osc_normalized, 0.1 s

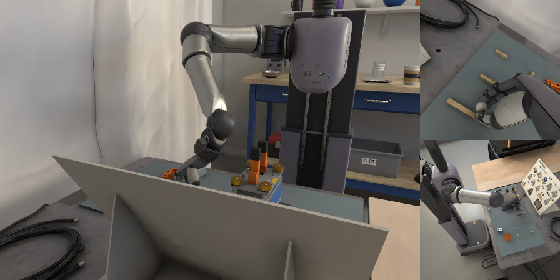R 540 -205 781, 35 22 -91, -6 -96 -26, 10, tips 12 26 105, 21 48 106, 5 49 105, -8 34 51. Base. Camera 1098 141 1146, -85 -43 -31, -45 89 0

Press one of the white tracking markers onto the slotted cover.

[0.000, 0.005, 0.140, 0.000, 0.000, 0.000, 1.00, -0.001, 0.008, -0.003, 0.000, 0.000, 0.000, 0.000, 0.000, 0.000, 0.000, 0.000, 0.000, 0.000, 0.000, 0.000]
